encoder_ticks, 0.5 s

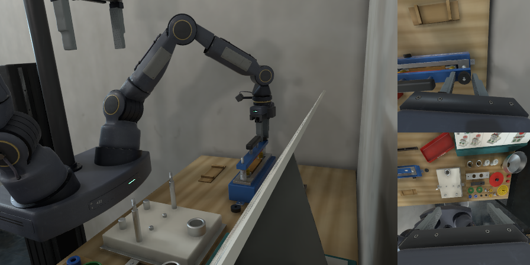R joints -36 5 -8 75 -18 108 23, 360 -182 478, 0 0 -100, 0 -100 0, 110. L joints -2 40 -41 80 9 57 136, 500 427 134, 0 0 -100, 18 98 0, 39. Torso joints 551. Base. Camera 764 -595 445, -44 86 -26, 90 44 -7
1642,2110,1957,2903,1844,3280,2313,110,2027,2507,1584,2956,2153,2701,3600,39,551,0,0,2048

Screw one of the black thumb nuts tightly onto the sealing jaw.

1642,2109,1957,2903,1844,3280,2313,110,1991,2526,1521,2959,2204,2703,3821,21,551,0,0,2048
